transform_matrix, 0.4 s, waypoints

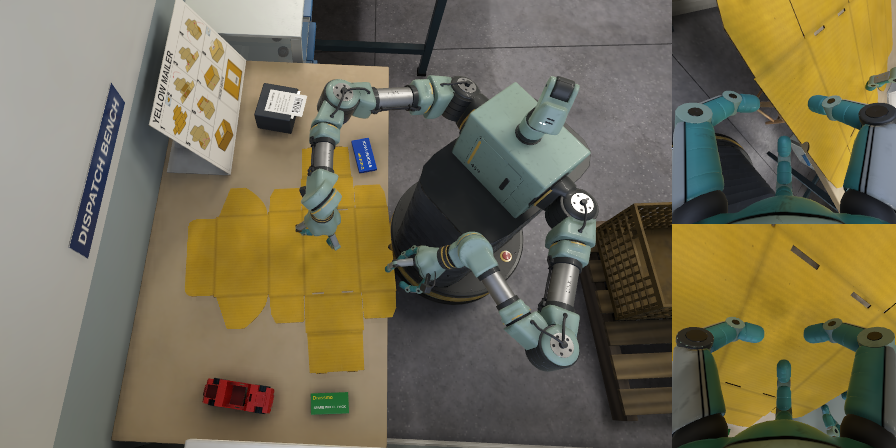R 566 -159 33, 0 0 -100, -83 55 0, 48, tips 0 -32 132, 27 16 132, -27 16 132. L 468 48 14, 59 -40 -70, 58 -40 71, 60, tips 0 38 140, 33 -19 139, -33 -19 139. Base. Camera 816 203 1278, -22 -27 -94, -80 61 1
right matrix: -0.555 -0.832 -0.003 0.566 -0.832 0.555 0.003 -0.159 -0.001 0.004 -1.000 0.033; gripper: 0.048; thumb: 0.000 -0.032 0.132; index: 0.027 0.016 0.132; middle: -0.027 0.016 0.132
left matrix: 0.560 0.582 0.590 0.468 0.829 -0.396 -0.395 0.048 0.003 0.710 -0.704 0.014; gripper: 0.060; thumb: 0.000 0.038 0.140; index: 0.033 -0.019 0.139; middle: -0.033 -0.019 0.139
base: 0.000 0.000 0.000

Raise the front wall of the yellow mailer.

right matrix: -0.562 -0.827 -0.004 0.565 -0.827 0.562 -0.006 -0.157 0.007 0.000 -1.000 0.004; thumb: 0.000 -0.032 0.133; index: 0.028 0.016 0.132; middle: -0.027 0.016 0.133
left matrix: 0.560 0.583 0.589 0.484 0.828 -0.397 -0.396 0.040 0.003 0.709 -0.705 -0.001; thumb: 0.000 0.037 0.140; middle: -0.033 -0.018 0.139
